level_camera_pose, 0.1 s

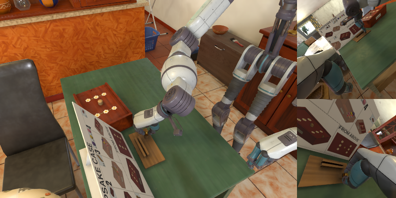R -10 645 507, 2 97 25, -100 0 7, 2, tips 21 40 153, 24 71 155, 9 55 80. L 386 590 333, 0 100 0, 96 0 28, 33, tips 21 -21 153, 22 -95 154, 9 -54 93. Base. Camera 695, 0 67 74, 100 0 0
R497661377502597525400500507002t500500500i500500500m500500500 L597648333500600500596500528033t500500500i500500500m500500500 B500500500

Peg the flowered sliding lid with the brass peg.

R497661377502597525400500507000t503515496i502487496 L597648333500600500596500527033t500501501i500501500
